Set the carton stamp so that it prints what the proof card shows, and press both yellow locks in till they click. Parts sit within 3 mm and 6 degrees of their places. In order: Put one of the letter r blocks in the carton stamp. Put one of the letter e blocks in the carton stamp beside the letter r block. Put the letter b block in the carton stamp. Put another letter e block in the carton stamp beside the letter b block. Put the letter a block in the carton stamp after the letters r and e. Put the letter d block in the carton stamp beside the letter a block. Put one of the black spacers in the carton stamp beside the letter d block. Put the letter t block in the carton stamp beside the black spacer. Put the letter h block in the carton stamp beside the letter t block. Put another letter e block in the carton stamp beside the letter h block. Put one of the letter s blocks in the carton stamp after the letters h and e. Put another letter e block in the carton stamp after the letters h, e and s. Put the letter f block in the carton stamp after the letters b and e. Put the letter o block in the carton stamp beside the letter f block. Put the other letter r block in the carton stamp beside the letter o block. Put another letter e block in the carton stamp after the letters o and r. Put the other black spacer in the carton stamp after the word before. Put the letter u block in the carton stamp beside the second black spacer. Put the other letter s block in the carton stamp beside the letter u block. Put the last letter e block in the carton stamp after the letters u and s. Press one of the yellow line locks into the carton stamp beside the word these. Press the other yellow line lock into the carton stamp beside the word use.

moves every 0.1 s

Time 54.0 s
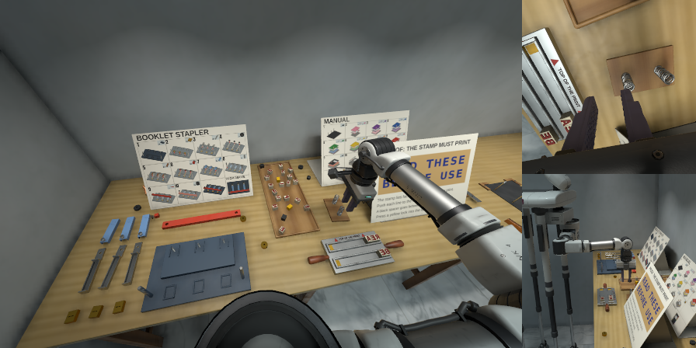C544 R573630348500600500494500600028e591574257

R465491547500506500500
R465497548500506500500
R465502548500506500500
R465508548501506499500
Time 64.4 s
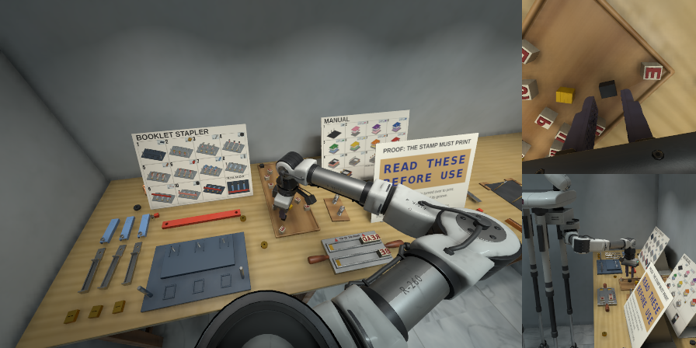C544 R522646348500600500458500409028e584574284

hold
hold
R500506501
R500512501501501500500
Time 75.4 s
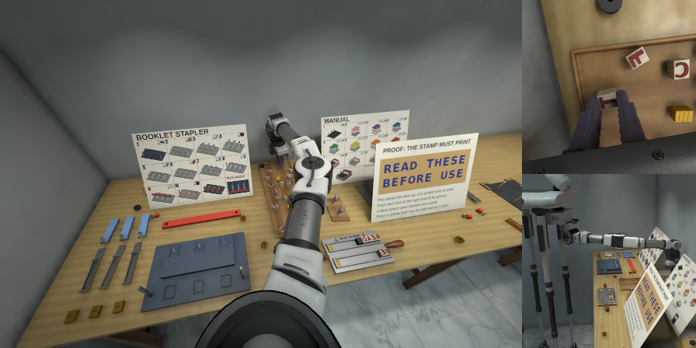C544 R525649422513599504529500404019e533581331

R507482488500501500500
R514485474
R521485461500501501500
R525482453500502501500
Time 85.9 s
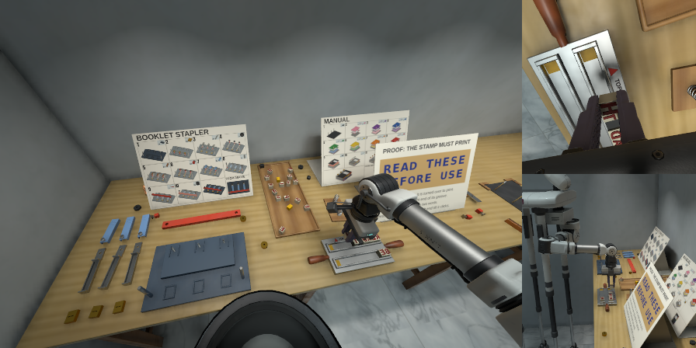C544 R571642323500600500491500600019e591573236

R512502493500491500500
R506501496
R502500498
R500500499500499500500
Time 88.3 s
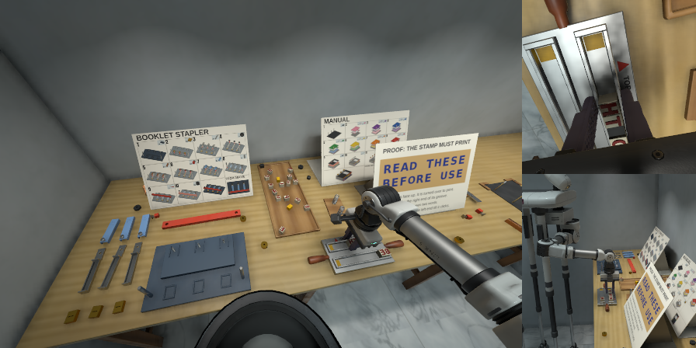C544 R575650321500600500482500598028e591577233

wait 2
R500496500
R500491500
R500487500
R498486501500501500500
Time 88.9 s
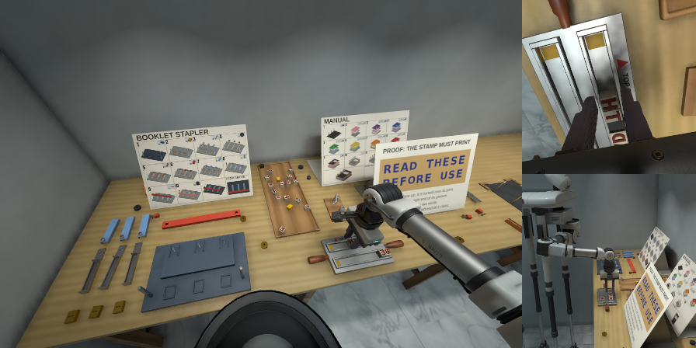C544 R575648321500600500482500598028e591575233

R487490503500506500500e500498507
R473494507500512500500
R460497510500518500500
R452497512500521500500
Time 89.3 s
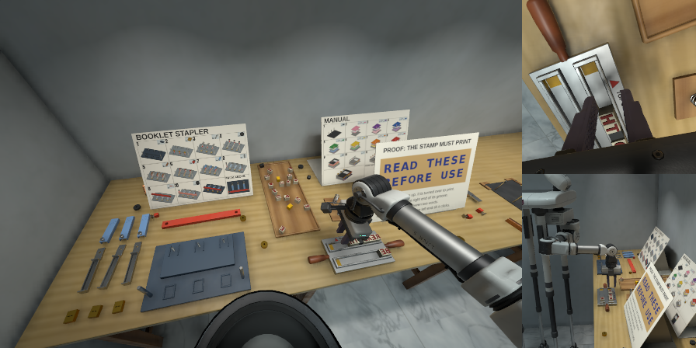C544 R565643323500600500498500600028e592573238

R447499513500523500500
R445500513500524500500
R445501513500524500500
R446502514500524501500
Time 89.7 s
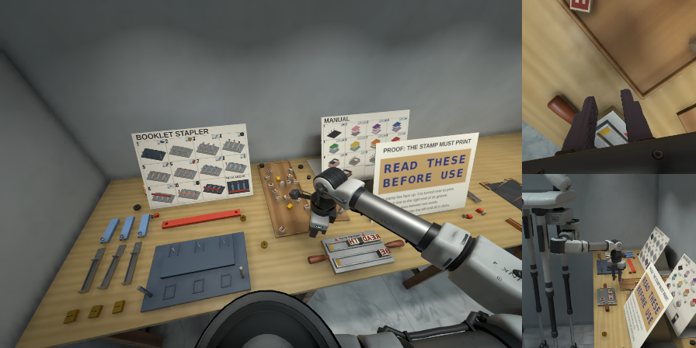C544 R542643329501600500532500595028e591572255

R450504513500523501500e494507544
R456505511500520500500
R466506508500515500500
R477505505501511500500
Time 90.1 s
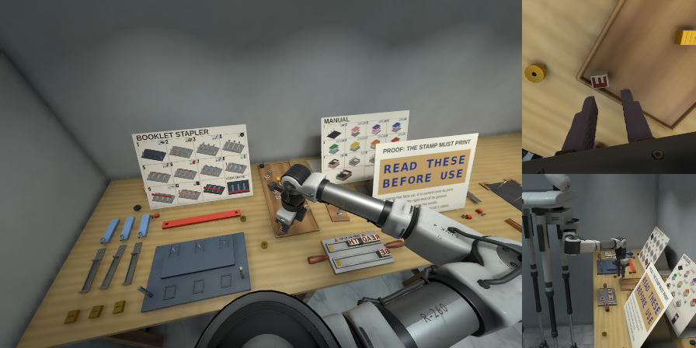C544 R523646334501600499558500582028e588575273

R487503503501506501500
R494501502500503501500
R498500501
hold
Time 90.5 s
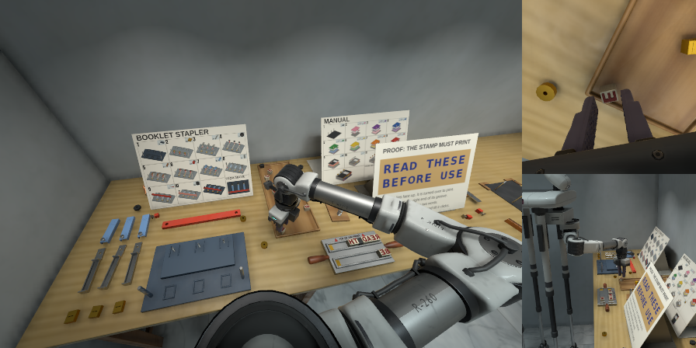C544 R519646335500600500563500578028e587576276

hold
R500500500
R500501500
R500506500
R500512500
R500514500
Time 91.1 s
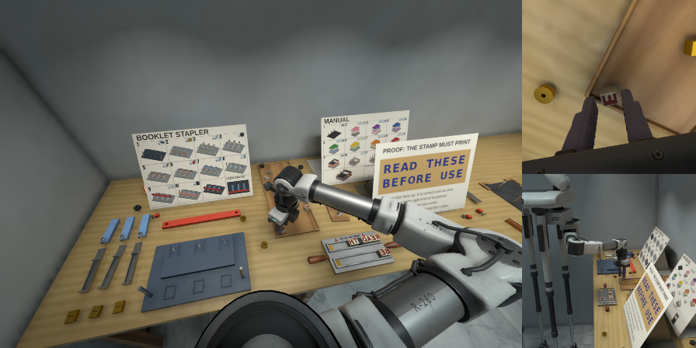C544 R519649335500600500563500578028e587577277

R500512500
R500508500
R500505500
hold
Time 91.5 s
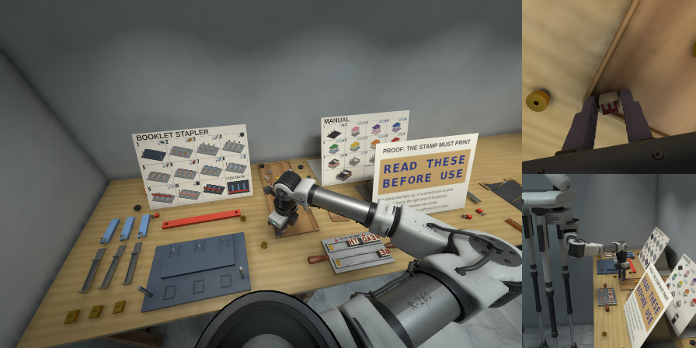C544 R519652335500600500563500578028e587579277

hold
R500500500500500500472
hold
hold
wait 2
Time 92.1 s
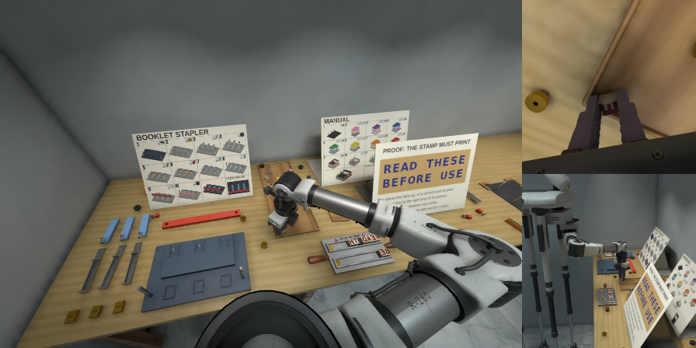C544 R519653335500600500563500578019e587579277

hold
hold
hold
R500494500
R500488500
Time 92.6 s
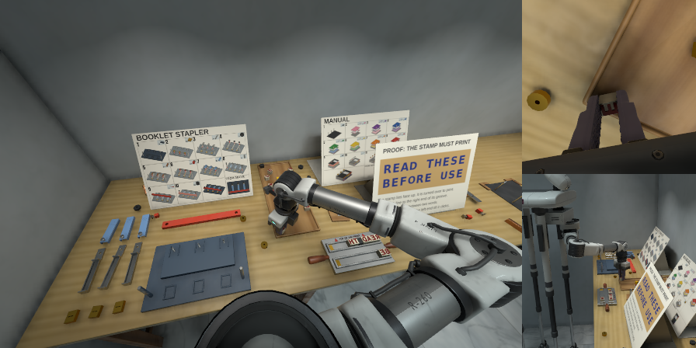C544 R519652335500600500563500578019e587579277

R501483500
R503481499500499500500
R515484496500493500500
R531488491500485500500
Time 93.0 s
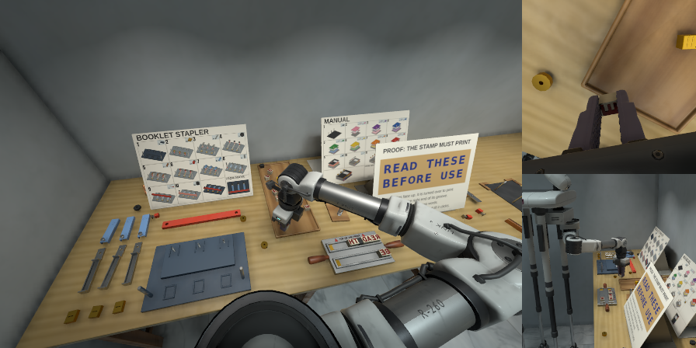C544 R522645334500600500560500580019e588574273

R546491487500478500500e511498454
R556493484500473500500
R561496483500471500500
R562498482500470499500
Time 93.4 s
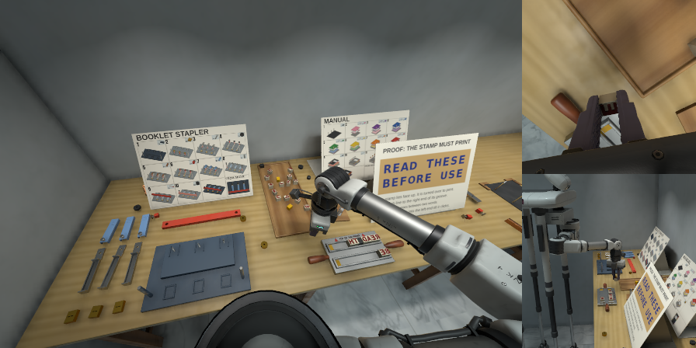C544 R547641327499600501521499598019e592573251

R558501483499471499500
R551502485499474500500
R539502489500481500500
R527502492500487499500e498504484
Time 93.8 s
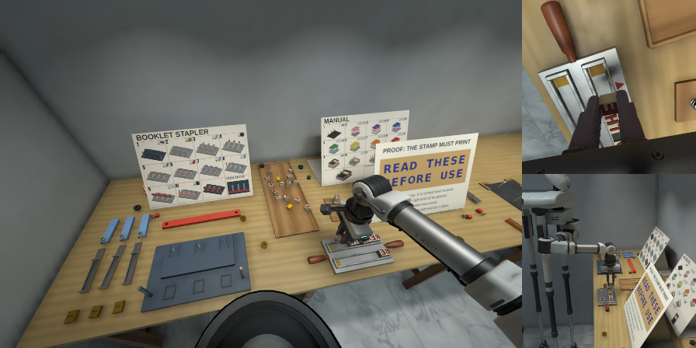C544 R567642321499600500488500599019e591573235

R516502496500492499500
R508501498500496500500
hold
hold
hold
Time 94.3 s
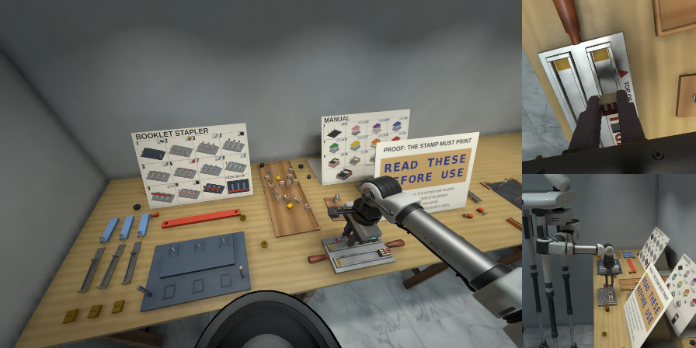C544 R570641320500600500483500598019e591573232

R500507500
R500513500
R499514500500499500500
R500512500
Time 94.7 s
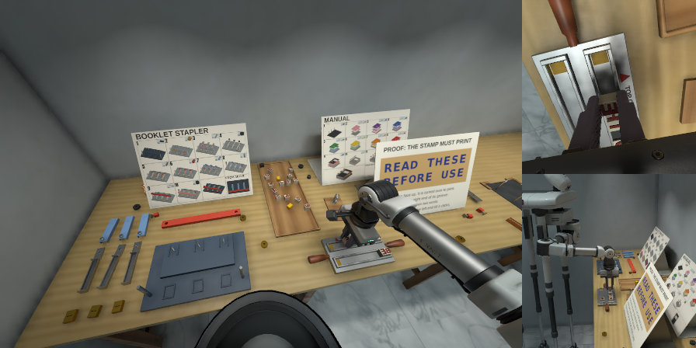C544 R570646320500600500482500598019e591575233

R501509500
R503506501
R502504501
R501503500
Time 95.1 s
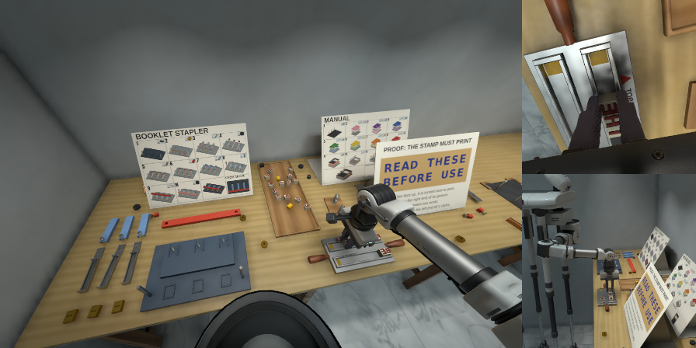C544 R571648320500600500482500598019e591577233

R500502500
hold
hold
R500501500500500500515
R500501500500500500509
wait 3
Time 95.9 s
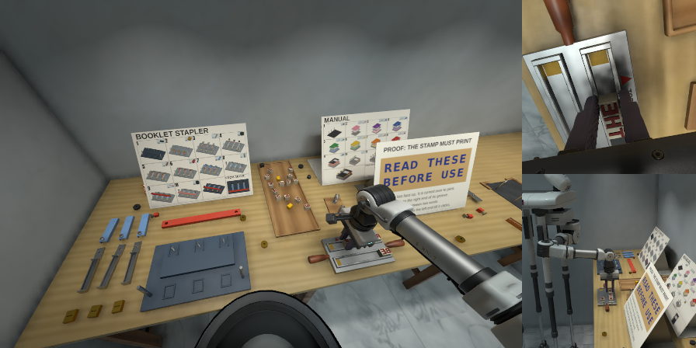C544 R571649320500600500482500598028e591577233

hold
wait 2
R500496500
R500491500
R500487500
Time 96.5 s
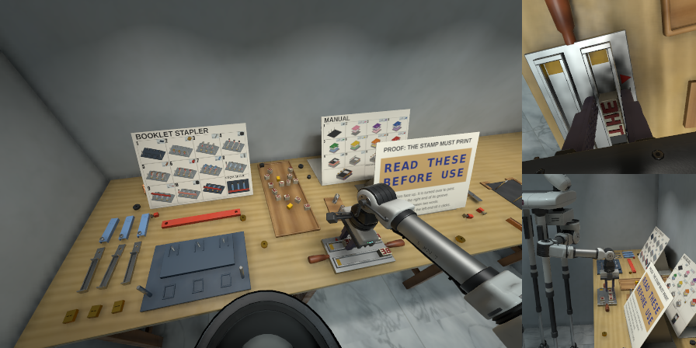C544 R571647320500600500482500598028e591576233

R499487502500501500500
R491490512500506500500
R481493524500512500500
R472496536500518500500
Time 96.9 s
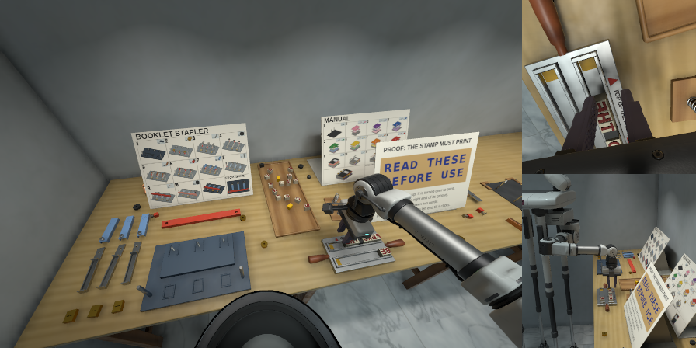C544 R567643325500600500491500600028e592574239

R466498543500521500500
R463499547500523500500
R462500548500524500500
R462500548500524500500e488504559
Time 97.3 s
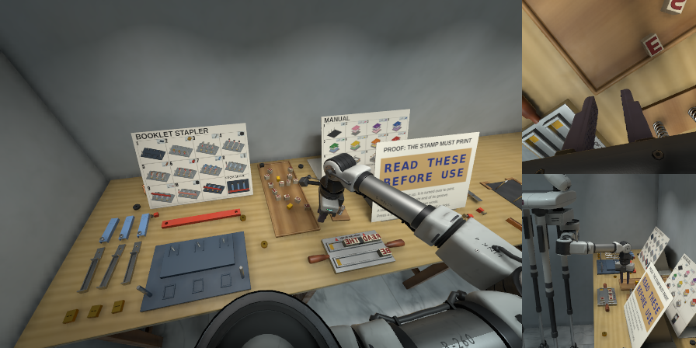C544 R554642342500600500519500598028e590573264

R462500548501524500500e484505557
R462500549501524499500e479503557
R462500549501524499500e475502555
R462501548501524500500e471503553
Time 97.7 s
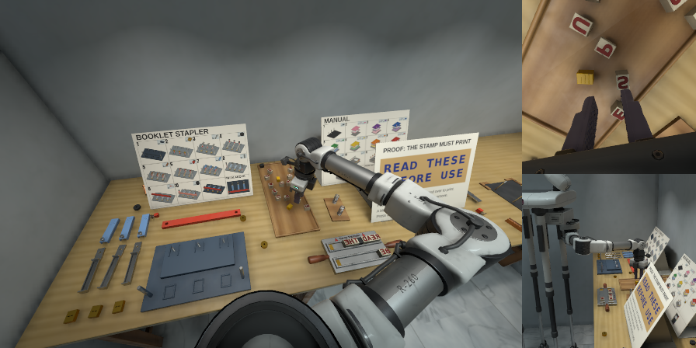C544 R535643365500600500556500583028e581576289

R463500548501524500500e468505550
R463501548501524500500e464503548
R463502548501524500500e460503546
R466503545501522500500
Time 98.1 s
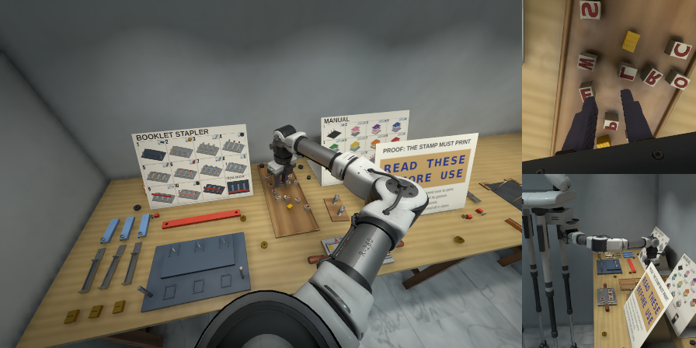C544 R521643383500600499579501561028e566577310

R470504540501520500500
R478505530501515499500
R485505520501510499500
R492504512501506500500
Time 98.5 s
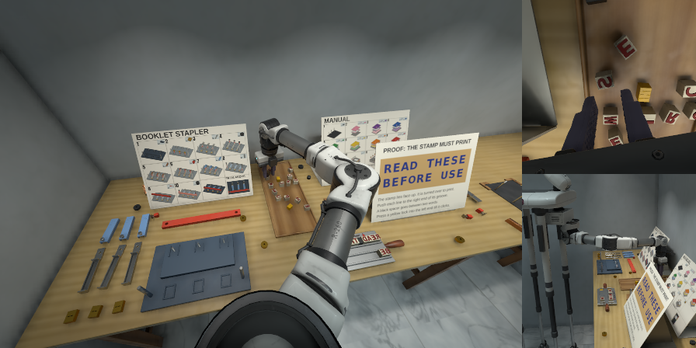C544 R509645399500600499593500538028e552579321

R497502507
R499500503501501500500
hold
hold
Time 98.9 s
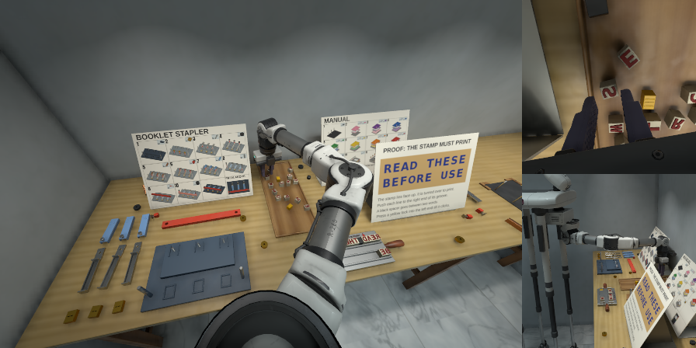C544 R508646401500600500594500535028e551579322

hold
hold
R501507500500499500500
R501513500500498500500
R500514500
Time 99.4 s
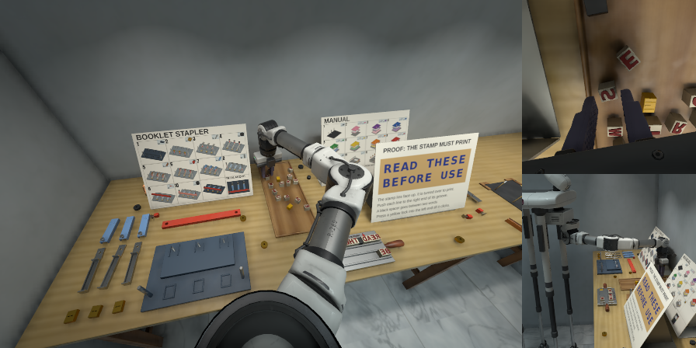C544 R508647401500600500593500536028e551581322

R500511500
R500508500
R500505500
hold
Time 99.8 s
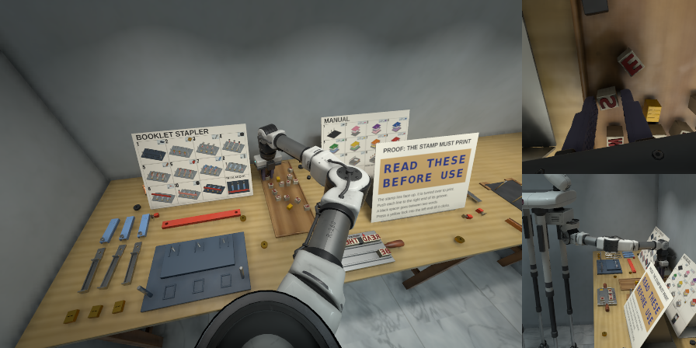C544 R508652401500600500593500537028e550582322

R500501499
R500500499500500500472
R500500500
hold
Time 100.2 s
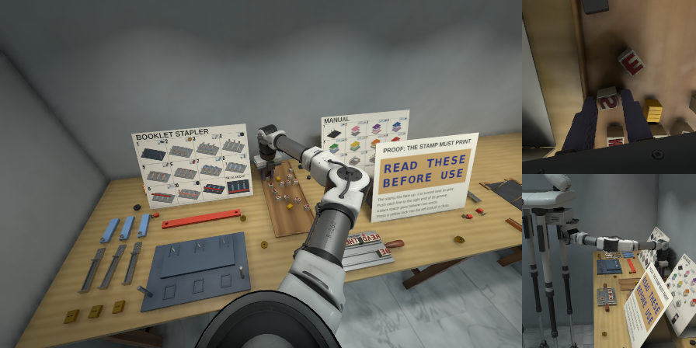C544 R508652401500600500593500537028e551583322

hold
hold
hold
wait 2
R500495500
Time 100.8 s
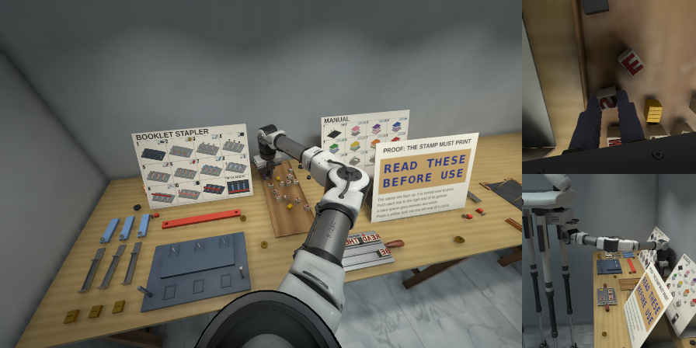C544 R508652401500600500593500537019e551583322

R500489500
R500483500
R502481498500501500500
R509483488500507500500
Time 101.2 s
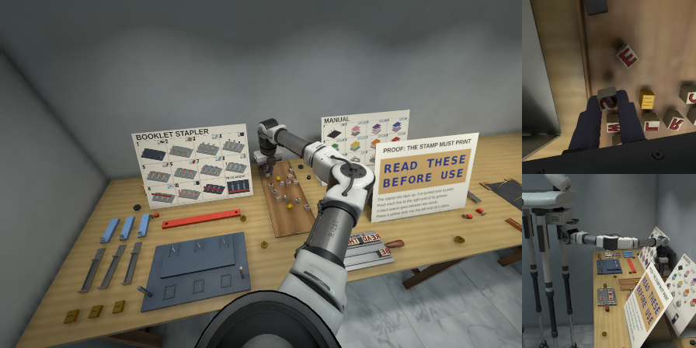C544 R508646400500600500593500536019e551579321

R517488476499515500500
R525492465499522500500
R531493458500527501500
R534495453500530501500
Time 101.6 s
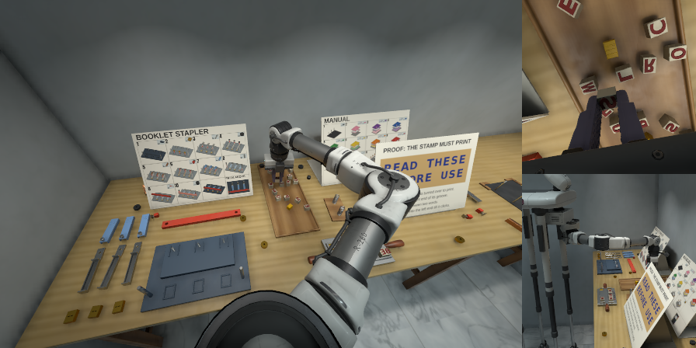C544 R518642387500600501600500507019e565575310

R535497450499531500500
R535499450499530500500
R535500451499530500500e532498450
R535500451499531500500
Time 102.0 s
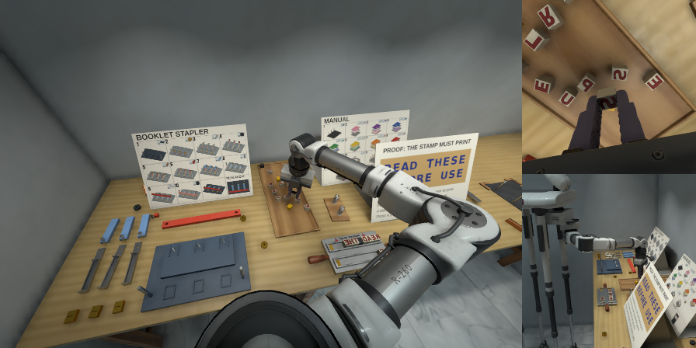C544 R535641363500600500591500458019e580573290

R535500450499531500500
R535500450500531500500
R535500451500531500500
R536501451499531501500
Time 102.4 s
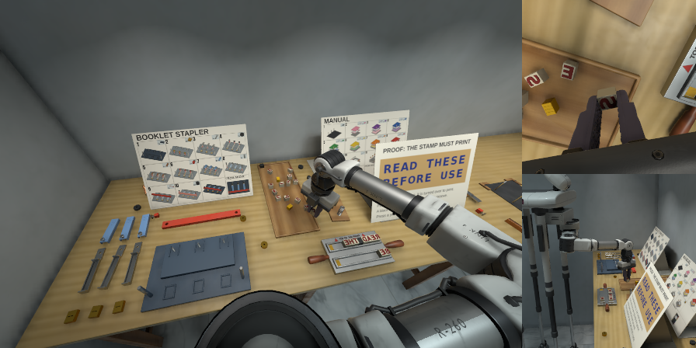C544 R550641342500600501562500422019e590571266

R535501451499530501500
R532502455499528500500
R528502460499524500500
R522503470500518500500
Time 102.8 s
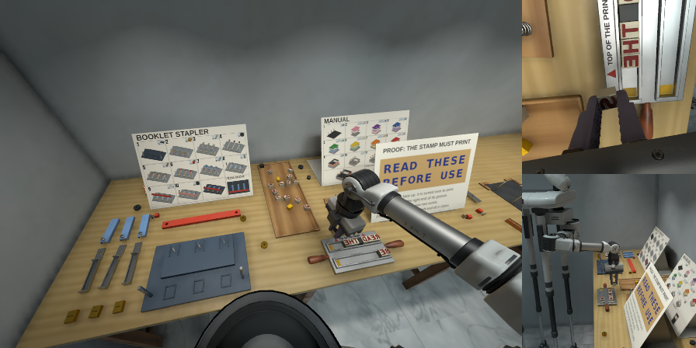C544 R563642324500600500528500404019e591569242

R515503479500513500500
R509502488499508500500
R505501494499504500500
hold
